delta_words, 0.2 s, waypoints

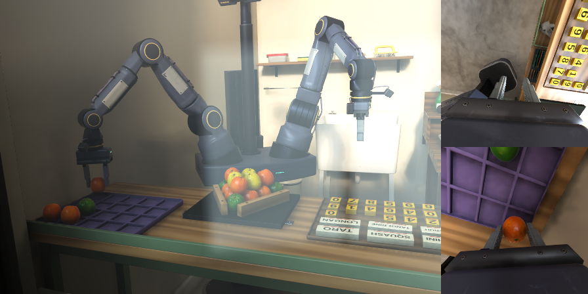R -445 380 1344, 0 100 0, -100 0 -3, 51. L 463 260 1348, 0 100 0, -30 0 -95, 36. Base. Camera 443, -1 20 98, 100 5 0

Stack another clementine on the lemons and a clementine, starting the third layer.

R right 34 up 36 near 8 tipaway 0 close 3 L right 0 tipaway 0
